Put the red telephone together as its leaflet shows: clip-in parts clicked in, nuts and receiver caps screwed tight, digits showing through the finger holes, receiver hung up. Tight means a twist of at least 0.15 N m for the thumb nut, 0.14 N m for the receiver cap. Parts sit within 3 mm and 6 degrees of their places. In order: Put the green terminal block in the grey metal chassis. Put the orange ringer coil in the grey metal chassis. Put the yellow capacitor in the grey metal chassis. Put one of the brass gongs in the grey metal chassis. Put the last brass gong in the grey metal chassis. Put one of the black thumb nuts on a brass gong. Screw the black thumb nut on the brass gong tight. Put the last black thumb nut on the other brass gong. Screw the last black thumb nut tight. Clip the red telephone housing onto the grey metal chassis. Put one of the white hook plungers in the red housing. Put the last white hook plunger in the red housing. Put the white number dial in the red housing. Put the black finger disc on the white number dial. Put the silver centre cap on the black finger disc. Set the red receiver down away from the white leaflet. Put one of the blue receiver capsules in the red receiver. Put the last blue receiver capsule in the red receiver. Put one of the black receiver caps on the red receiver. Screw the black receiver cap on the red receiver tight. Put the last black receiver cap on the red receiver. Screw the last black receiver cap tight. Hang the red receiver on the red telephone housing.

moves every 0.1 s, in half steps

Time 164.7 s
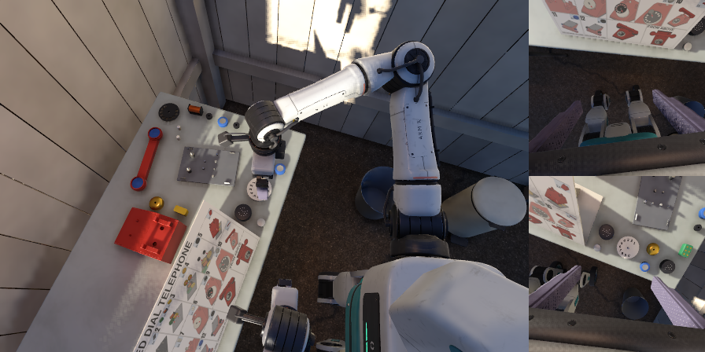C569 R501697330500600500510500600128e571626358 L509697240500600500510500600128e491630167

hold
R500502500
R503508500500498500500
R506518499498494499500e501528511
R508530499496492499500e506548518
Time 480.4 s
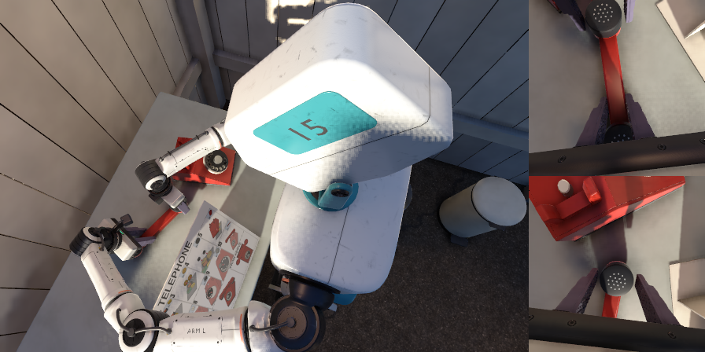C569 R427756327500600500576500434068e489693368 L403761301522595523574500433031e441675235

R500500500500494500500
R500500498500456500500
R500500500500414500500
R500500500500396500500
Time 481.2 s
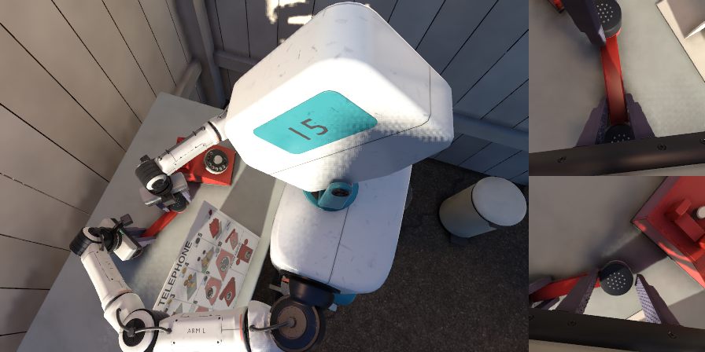C569 R427756327500600500586500551068e488688371 L403761301521595524574500433031e441675235

R500500500500394500500
R500500500500394500500e493482507
R500500500500392500500
R500500500500392500500
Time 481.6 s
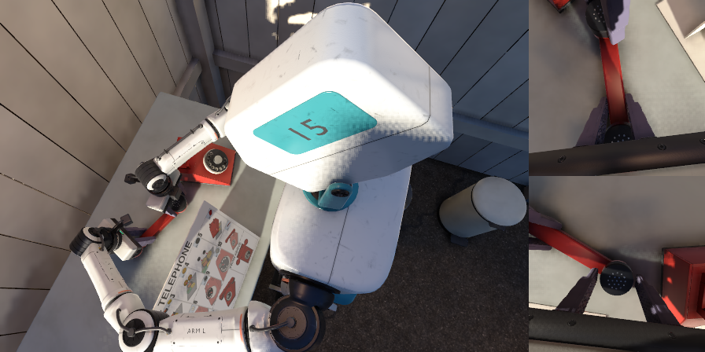C569 R427756327500600500522500597068e486685373 L403761301521595524574500433031e441675235

R500500500500394500500
R500498500500394500500
R500500500500394500500e495484505
R500500500500392500500
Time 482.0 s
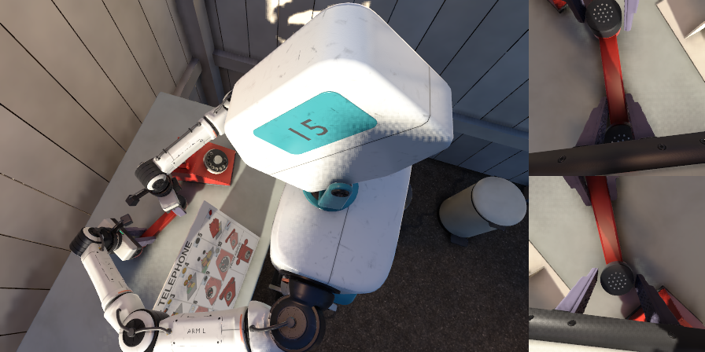C569 R427756327500600500445500584068e485682373 L403761301521595524574500433031e441675235

R500500500500400500500
R500500500500438500500
R500500500500478500500
R500500500
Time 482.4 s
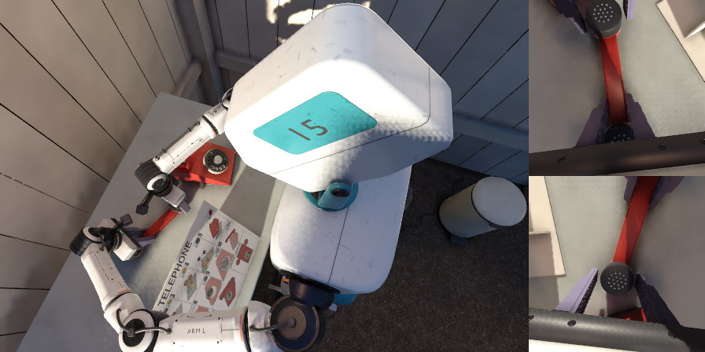C569 R427756326500600500418500557068e485681374 L403761301521595524574500433031e441675235

R500500500500502500486
hold
R500500500500500500500
hold
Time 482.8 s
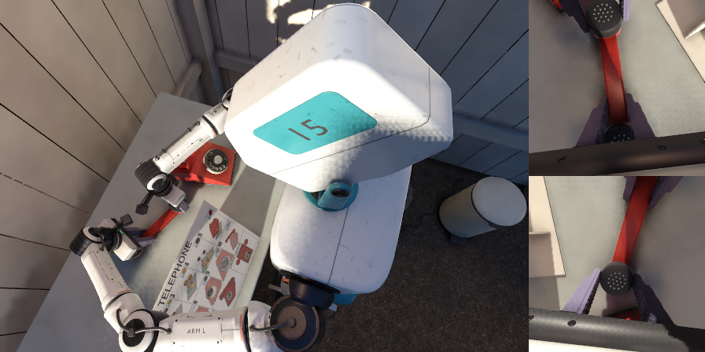C569 R427756327500600500418500557057e485681374 L403761301522595523574500433031e441675235

hold
hold
R500500500500508500500
R500500500500544500500
R500500500500582500500
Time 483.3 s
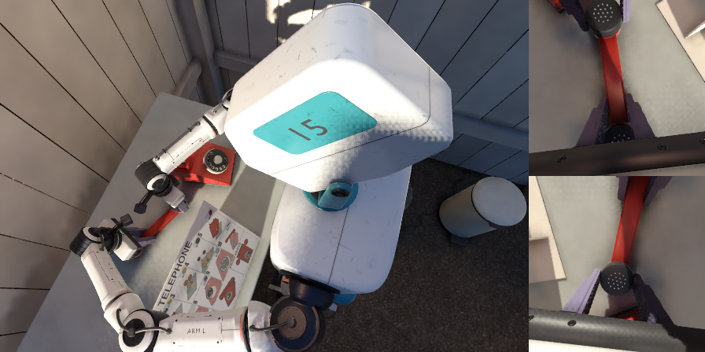C569 R427756327500600500427500568057e485681373 L403761301522595523574500433031e441675235

R500500500500600500500e502506498
R500500500500602500500
R500500500500602500500
R502500500500604500500
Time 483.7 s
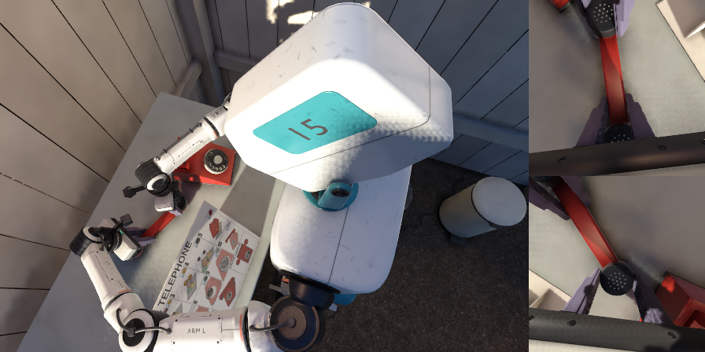C569 R427756327500600500494500600057e486683373 L403761301521595523574500433031e441675235

R502500500500604500500e501510496
R500500500500602498500
R500500500500602498500
R500500500500604500500
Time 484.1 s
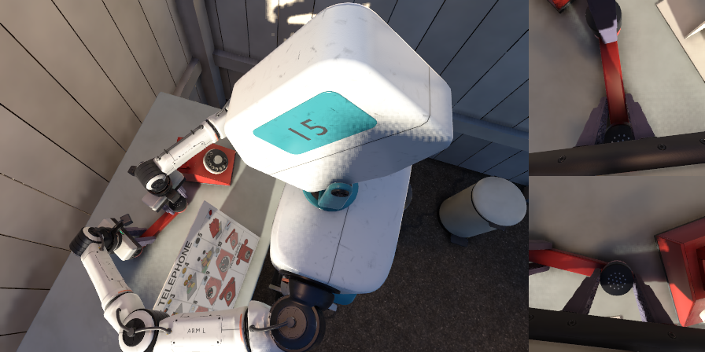C569 R427756326500600500566500575057e487686372 L403761301522595523574500433031e441675236

R500500500500604500500
R500500500500598500500e503508495
R500500500500562500500
hold
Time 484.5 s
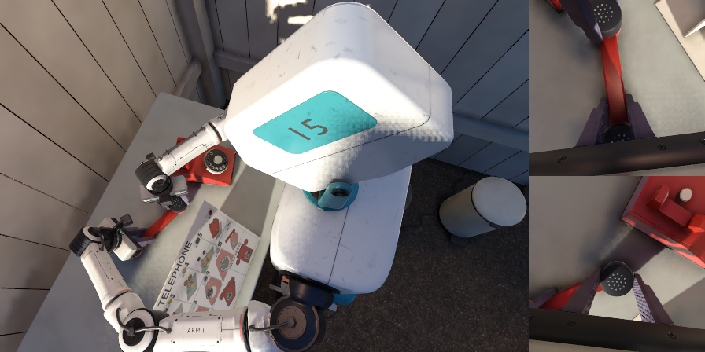C569 R427756326500600500598500521057e488688371 L403761301522595523573500432031e441675236

hold
R500500500500504500500
R500500500500504500515
hold
hold
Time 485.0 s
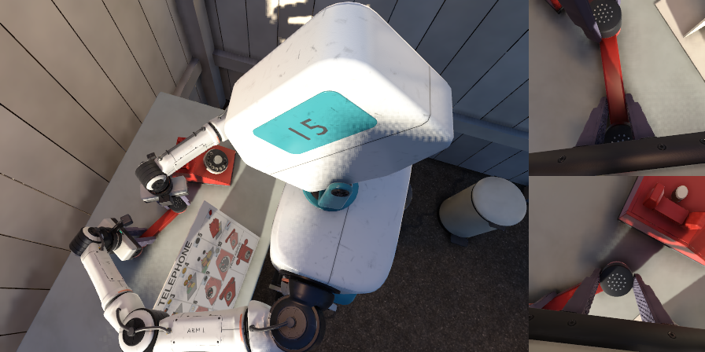C569 R427756326500600500598500520067e488688371 L403761301522595523573500432031e441675236

hold
hold
hold
R500472500498502498500
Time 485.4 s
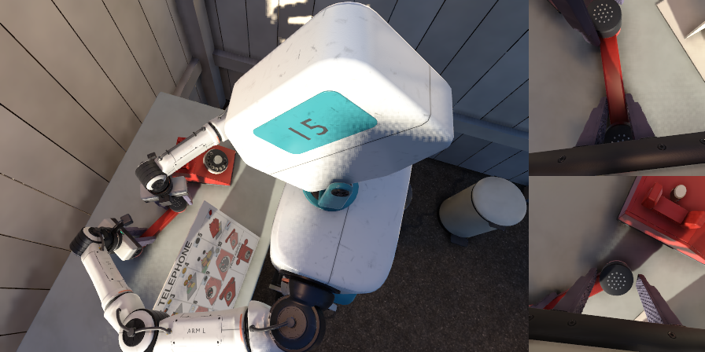C569 R427756327500600500598500518072e488688371 L403761301521595523574500433031e441675235

R500444498494504499488
R500430498483510497500
R501430496474516492500 L500494500
R502434498470518491500 L502472502504504501500
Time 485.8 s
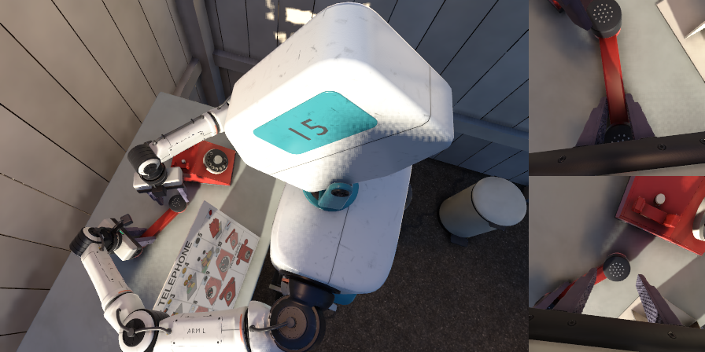C569 R427744326502600491599499513072e488686375 L403761301521595523574500433031e441675235

R502438498470516491500 L503446506513510504500
R502442498470516491500 L508430511524520508500
R502444500472516489500 L513424514533528512500
R502448502471516487500 L515428516535530516500
